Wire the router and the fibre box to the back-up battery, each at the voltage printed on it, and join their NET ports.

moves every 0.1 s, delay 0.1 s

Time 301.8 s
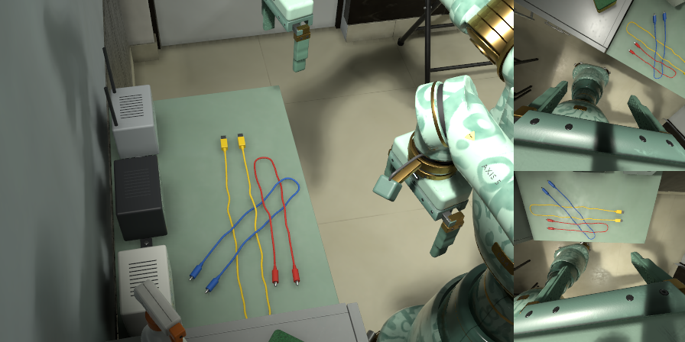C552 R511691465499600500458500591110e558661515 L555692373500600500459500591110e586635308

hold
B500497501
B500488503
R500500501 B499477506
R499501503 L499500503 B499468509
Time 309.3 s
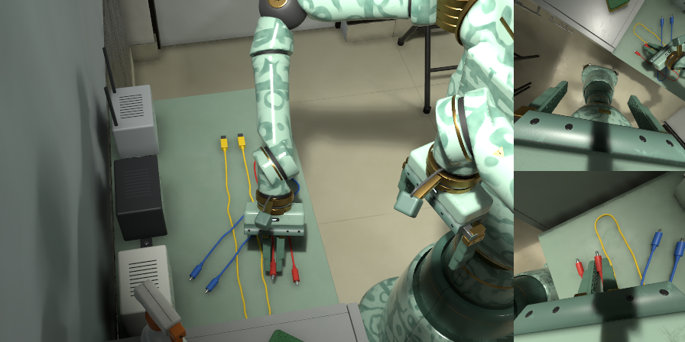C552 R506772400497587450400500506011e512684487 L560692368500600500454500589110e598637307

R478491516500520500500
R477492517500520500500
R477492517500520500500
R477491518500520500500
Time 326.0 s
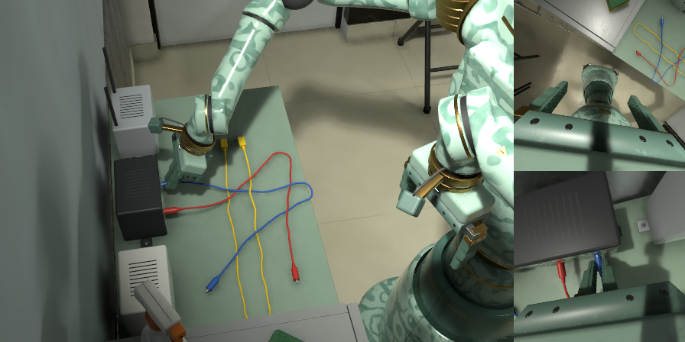C552 R452771450454588492483500598011e517685501 L561692368500600500454500589110e598637307

hold
hold
hold
R496499499
R499500500
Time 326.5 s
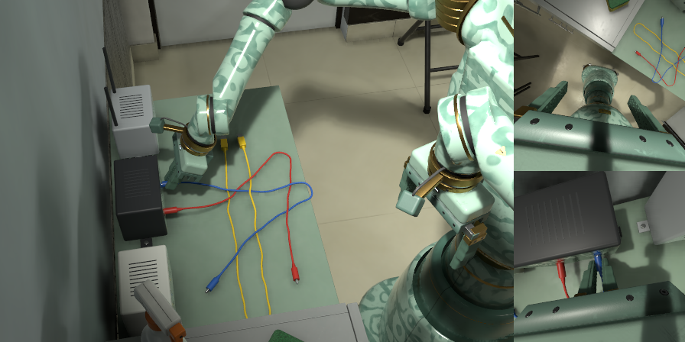C552 R452771450452587492483500599011e517685501 L560692368500600500454500589110e598637307

R501500500
R502500500
R502500500500500500500
hold
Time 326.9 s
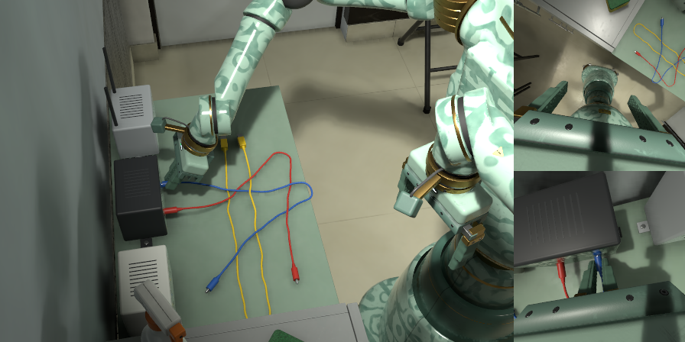C552 R452771450450586491483500599011e518685502 L560692368500600500454500589110e598637307

hold
R500499500500500499500
R499499499500500498500
R498499499500500498500
R497499499500500498500
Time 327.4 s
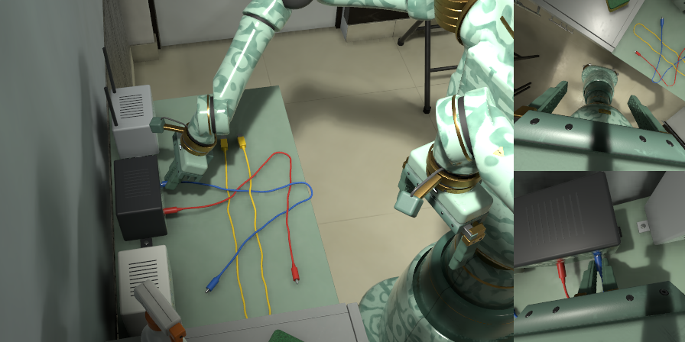C552 R452771450452587492483500599011e517685502 L560692368500600500454500589110e598637307

R496499500
R495499499
R494499499500500500500
R493499499
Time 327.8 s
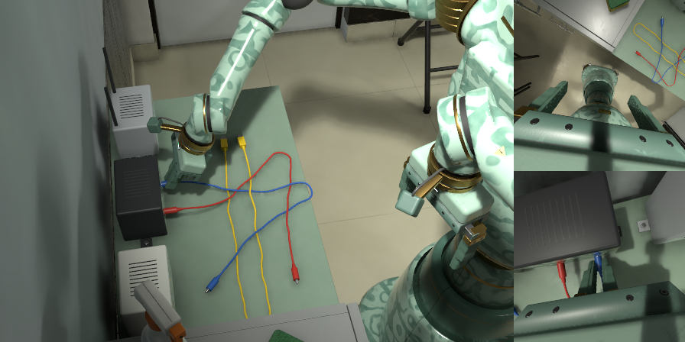C552 R452771450455589492483500599011e517685501 L560692368500600500454500589110e598637307

hold
R492499499
R492500499500501503500
hold
R492500499500500503500
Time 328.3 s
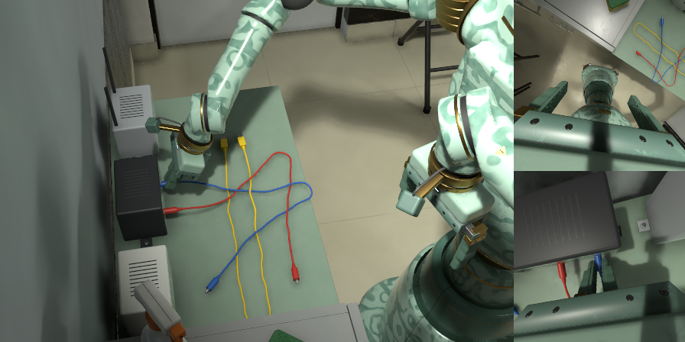C552 R452771450456589492483500599011e517684500 L561692368500600500454500589110e598637307

hold
hold
R496500499
R499500500499500501500
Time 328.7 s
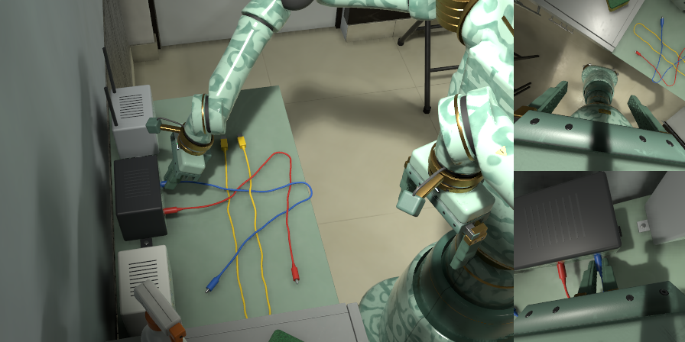C552 R452771450455589492483500599011e517685500 L561692368500600500454500589110e598637307

R501500500
R502500500500500500500
R502500500
hold
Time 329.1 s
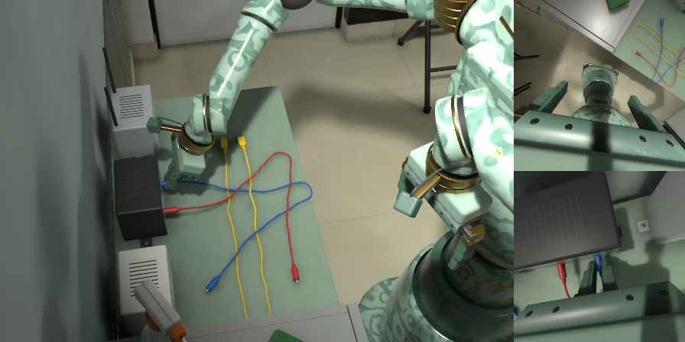C552 R452771450454589492483500599011e517684501 L560692368500600500454500589110e598637307

hold
R502500500500500500513
hold
hold
hold
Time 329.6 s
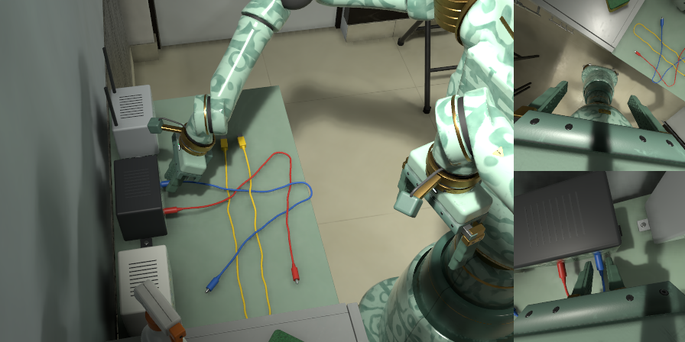C552 R453771450454589492483500599024e517685501 L560692368500600500454500589110e598637307

R502496501
R505489501
R509484497500498500500
R513483490500495500500
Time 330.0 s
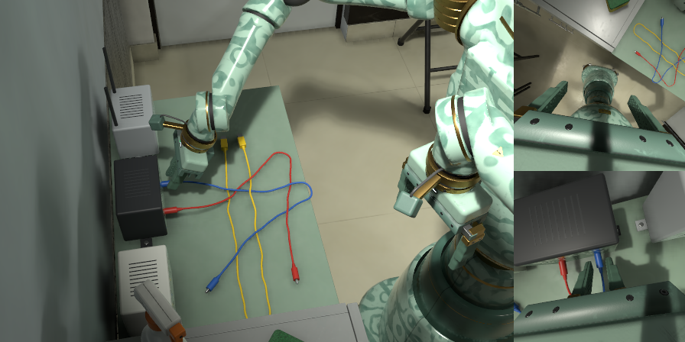C552 R454768450454589492483500599024e518684503 L560692368500600500454500589110e598637307

R516486480500490500500
R518493469500486501500e497496495
R519499461499483501500e494499488
R519501457499481501500
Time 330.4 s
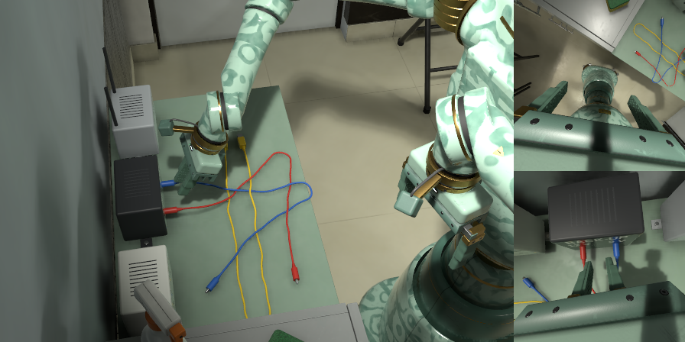C552 R460764441455588485468500595024e518681504 L560692368500600500454500589110e598637307

R520501456499480500500
R521501456499480500500
R521501456499481501500
R521502455499480501500
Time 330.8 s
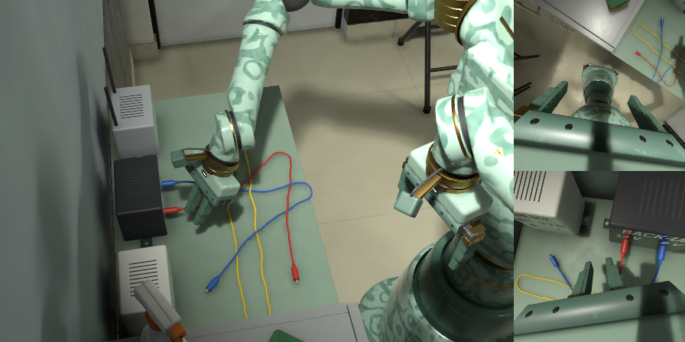C552 R468765422461588472443500582024e515682497 L560692368500600500454500589110e598637307

R520501457499481501500e494501476
R520501458499481501500
R518500463499483501500
R515501472499487500500
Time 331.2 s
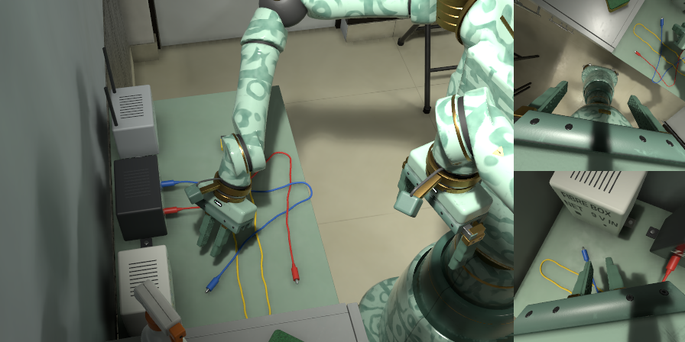C552 R476766404468587462423500563024e512684487 L560692368500600499454500589110e598637307

R509500483499492500500
R504500492
hold
R500499500
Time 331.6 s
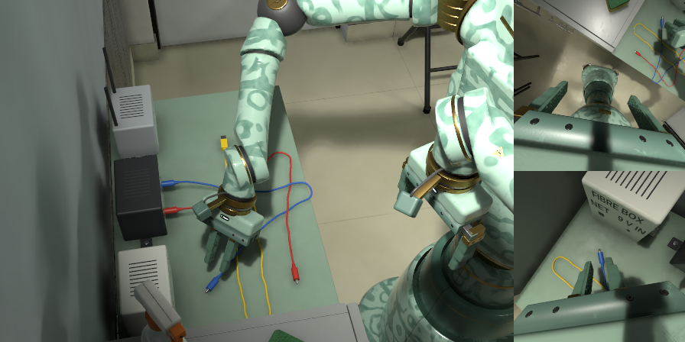C552 R479766398472586458417500555024e512685482 L560692368500600500454500589110e598637307

hold
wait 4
R499509499
R498519497
R497526496500501500500
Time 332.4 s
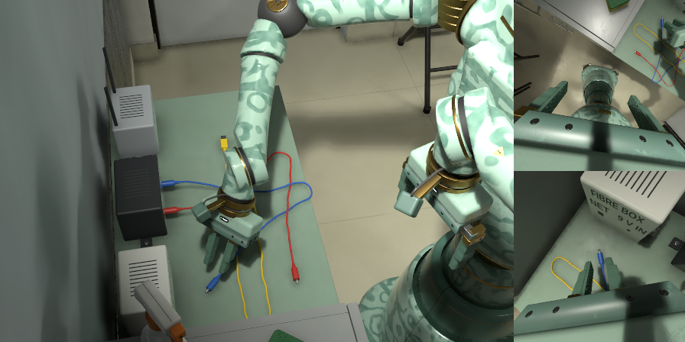C552 R479768398472586458417500556024e512685482 L560692368500600500454500589110e598637307

R497527496
R498521496
R498514497
R498508497
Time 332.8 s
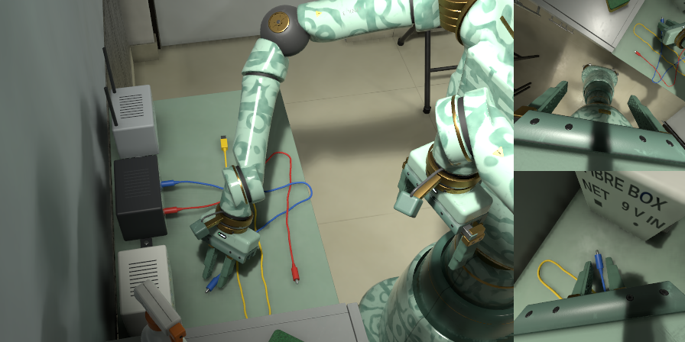C552 R478778396472587458417500556024e513692477 L560692368500600500454500589110e598637307

R499505498
hold
hold
hold
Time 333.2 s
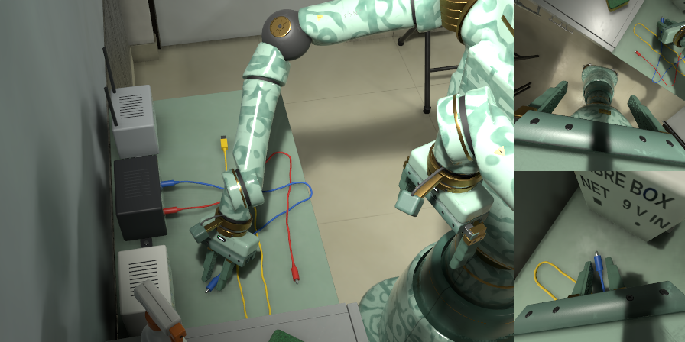C552 R477779395472587459417500556024e513693475 L560692368500600500454500589110e598637307

R500502499500500500476
hold
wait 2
R501501499
R501494499
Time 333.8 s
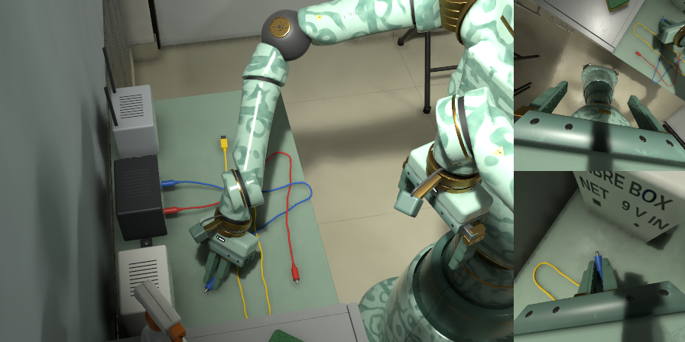C552 R477779395471586459418500557011e513693475 L560692368500600500454500589110e598637307

R501486499e496489502
R499479500500503500500
R498478502500506500500
R496480503500511500500
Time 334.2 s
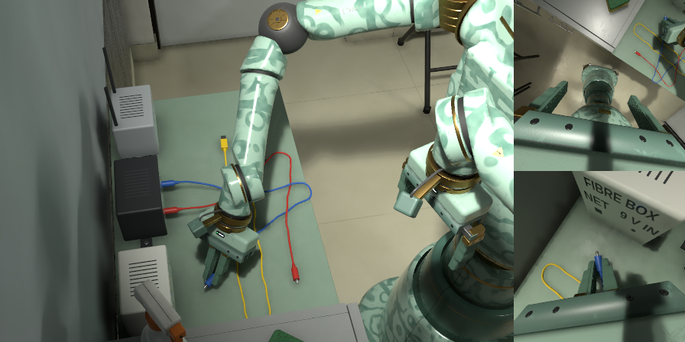C552 R477774395470586459419500559011e512690476 L560692368500600500454500589110e598637307

R495483504500515500500
R494485504501518500500
R493485504501519500500
R494485505500520500500
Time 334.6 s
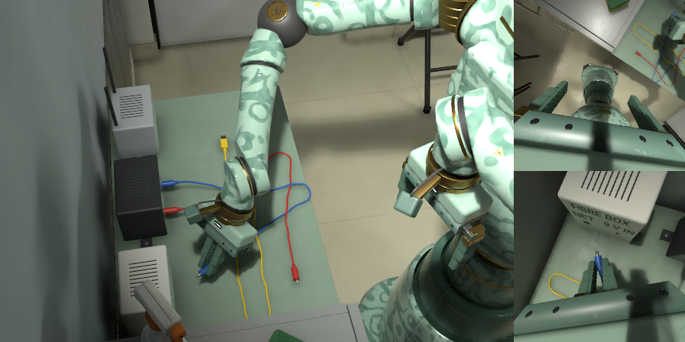C552 R474767397463587467434500575011e512687477 L560692368500600500454500589110e598637307

R494485505500520500500
R494486506500519500500
R495486505500519500500e498493493
R495486505500519500500e497491491
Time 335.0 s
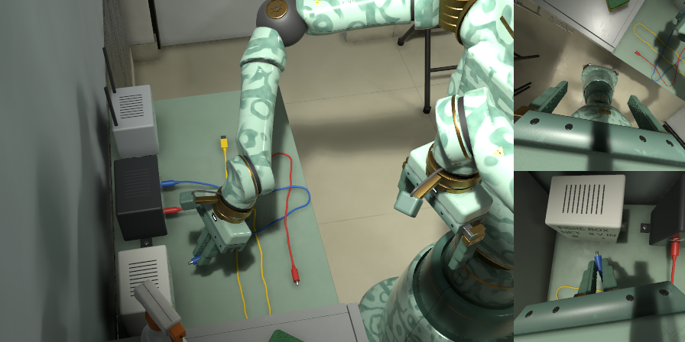C552 R472761399455587479457500591011e511686476 L560692368500600500454500589110e598637307

R495486505501518500500
R496489505501515500500
R497492503500511500500
R499496502500506500500
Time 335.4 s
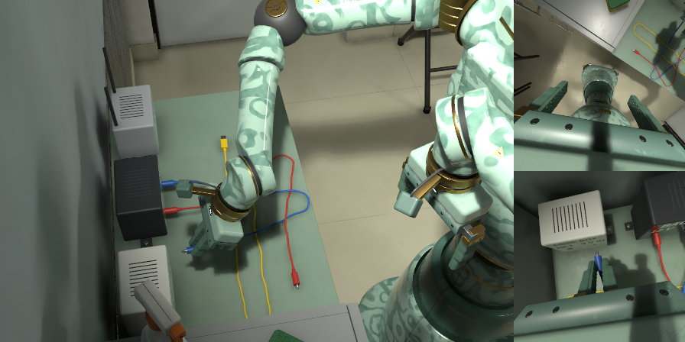C552 R470756401451587490480500598011e510683473 L560692368500600500454500589110e598637307

hold
R500499500
hold
R500501500
R500509498
R499519496
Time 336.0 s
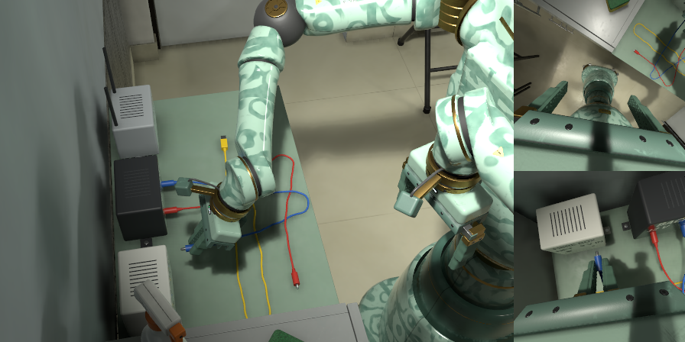C552 R470755401451587492483500599011e510682472 L560692368500600500454500589110e598637307

R497528494
R496531493
R496526494
R496516496
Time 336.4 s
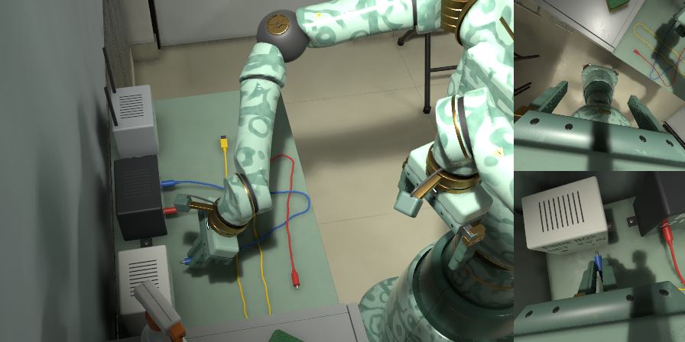C552 R468766399451587492483500599011e512689467 L560692368500600500454500589110e598637307

R495508497
R495503498
R495500498
R495499499
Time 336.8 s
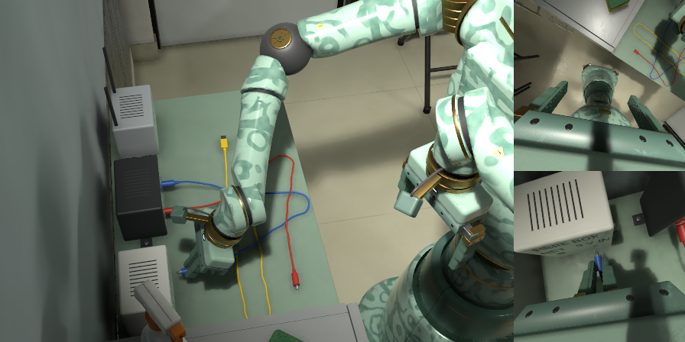C552 R466771398451587492483500599011e513692464 L560692368500600500454500589110e598637307

R495499500
R495499500
R495500499
R495500499
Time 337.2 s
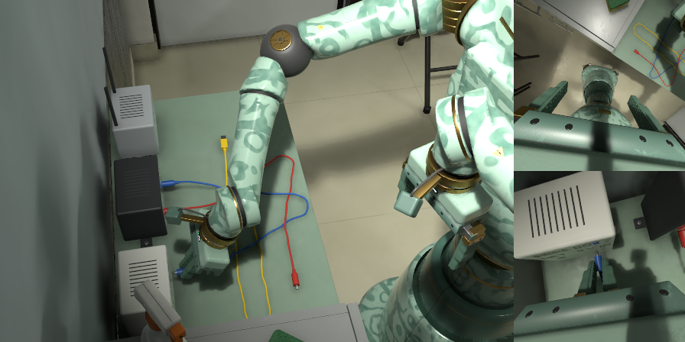C552 R464771397451587492483500599011e513692463 L560692368500600500454500589110e598637307

R494500499500500501500
R493499499
R494499499
hold
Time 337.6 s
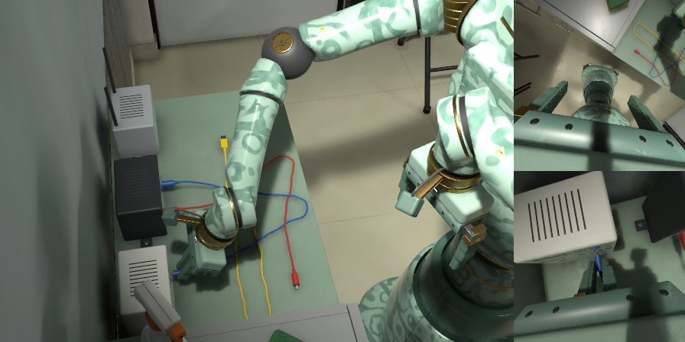C552 R463771397451587492483500599011e513692462 L560692368500600500454500589110e598637307

hold
R492500499499500503500
R490500499499500505500
R489500499
